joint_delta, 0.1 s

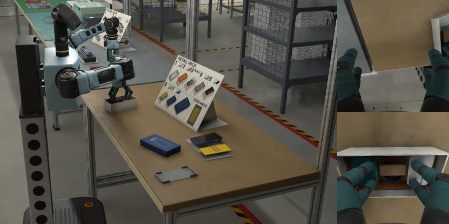R joints 97 -18 -99 76 98 -80 71, 342 181 43, 1 1 -100, 93 36 1, 59, tips 19 -38 131, 19 37 131, -19 37 131, -19 -38 131. L joints -38 87 66 123 104 -115 123, 330 387 197, 0 0 -100, 0 -100 0, 112, tips 19 66 131, 19 -66 131, -19 -66 131, -19 66 131. Torso joints 594. Base. Camera 41 -2232 962, 21 90 -38, 97 -22 1

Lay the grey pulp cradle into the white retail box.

R514504516505509485501501t500500500i500500500m500501500r500499500 B500500500
